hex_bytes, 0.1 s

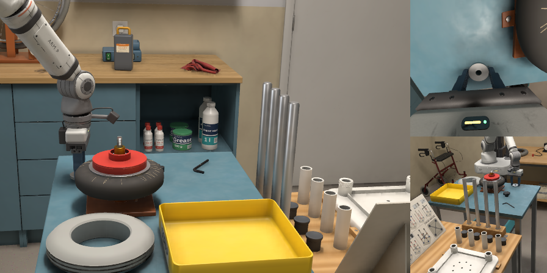R -295 513 1291, 1 100 0, 11 0 -99, 47. Base. Camera 534, 1 30 95, 100 -4 0

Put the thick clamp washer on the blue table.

80480181C800800800AC3800800800
